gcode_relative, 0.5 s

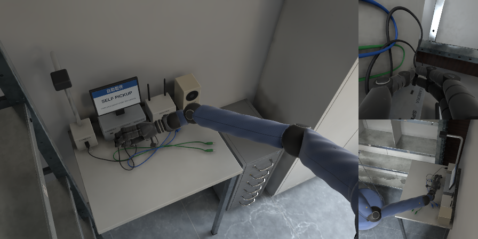R 932 76 61, 23 95 -23, -8 26 96, 0, tips 0 -18 178, 15 2 170, -15 5 173. Base. Camera 166 247 1166, 53 -33 -78, -51 -86 2

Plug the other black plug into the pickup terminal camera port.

G91 G1 X18.3 Y2.0 Z-3.5 A-0.5 B-1.0 C-0.8 S0.0
